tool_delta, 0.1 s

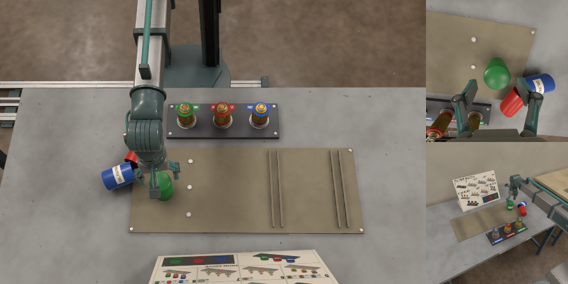R -163 1064 391, 0 100 -6, -99 -1 -17, 77. Base. Camera 1167, -2 91 42, 100 2 0

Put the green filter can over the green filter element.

R500500527500507500500
